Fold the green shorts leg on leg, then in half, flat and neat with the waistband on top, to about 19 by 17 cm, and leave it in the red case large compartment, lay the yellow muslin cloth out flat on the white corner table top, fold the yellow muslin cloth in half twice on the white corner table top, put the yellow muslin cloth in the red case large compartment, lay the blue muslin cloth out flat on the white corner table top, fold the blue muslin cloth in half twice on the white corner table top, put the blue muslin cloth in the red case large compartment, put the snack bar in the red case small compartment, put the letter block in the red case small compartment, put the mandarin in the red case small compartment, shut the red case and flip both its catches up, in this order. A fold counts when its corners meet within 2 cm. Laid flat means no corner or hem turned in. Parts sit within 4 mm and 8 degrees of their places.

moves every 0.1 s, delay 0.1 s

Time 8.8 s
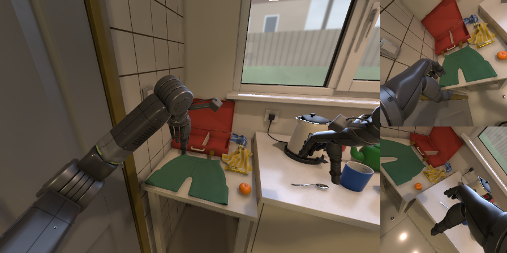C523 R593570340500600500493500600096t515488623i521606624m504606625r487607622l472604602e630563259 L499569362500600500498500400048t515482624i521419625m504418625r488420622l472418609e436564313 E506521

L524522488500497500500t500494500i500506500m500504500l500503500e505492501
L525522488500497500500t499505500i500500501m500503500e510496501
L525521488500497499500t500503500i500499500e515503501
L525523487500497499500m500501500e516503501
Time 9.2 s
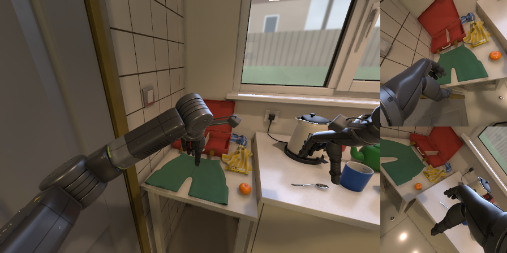C523 R593570340500600500493500600096t515488623i521606624m504606625r487607622l472604602e630563259 L511580357500600500503500400044t515482624i521423626m504423625r488423622l472420609e440562314 E506521

L525523488500497500500e515496501
L524522488500496500500e515489501
L524521488500496500500e515487500
L524521488500497500500e519493500
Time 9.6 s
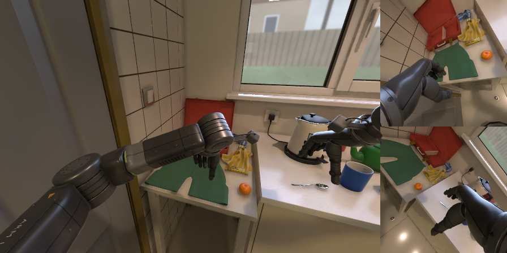C523 R593571340500600500493500600096t515488623i521606624m504606625r487607622l472604602e630564260 L520589353500600500508500400045t515483624i521423625m504423625r488423622l472421609e446559314 E506521

L525522488500497500500e522502499
L525523488500497499500
L524521488500497499500
L524522488500496500500
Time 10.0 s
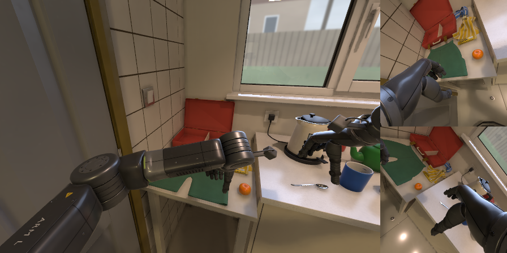C523 R593571341500600500493500600096t515488623i521606624m504606625r487607622l472604602e629564260 L532599348500600499513499401045t515483624i521423625m504423625r488423622l472421609e455562314 E506521

L523520489
L522519489500497500500e523503496
L516515491e518495497
L511510493500498499500e513491497
